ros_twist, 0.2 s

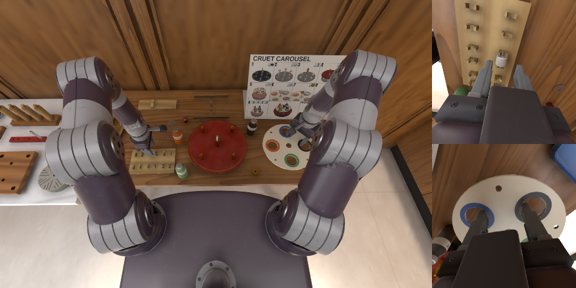R 443 -352 83, 1 0 -100, -70 -71 -1, 62. L 400 285 62, -1 0 -100, 100 3 -1, 41. Base. Head 0 62. Camera 7 -1 847, 47 0 -88, 0 -100 0

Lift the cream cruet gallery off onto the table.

right_twist: {linear: {x: 0.002, y: -0.007, z: -0.161}, angular: {x: 0.00, y: 0.00, z: 0.00}}
right_gripper: {position: 0.054}
left_twist: {linear: {x: 0.002, y: -0.001, z: -0.001}, angular: {x: 0.00, y: 0.00, z: 0.00}}
left_gripper: {position: 0.041}
cmd_vel: {linear: {x: 0.000, y: 0.000}, angular: {z: 0.00}}
head: {pan: 0.00, tilt: 0.00}
